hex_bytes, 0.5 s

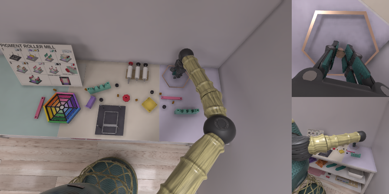R 277 959 542, 0 100 0, -22 0 98, 21. Base. Camera 1000, 5 93 35, 100 -5 0

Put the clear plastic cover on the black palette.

C517944CF800800800E66800800800
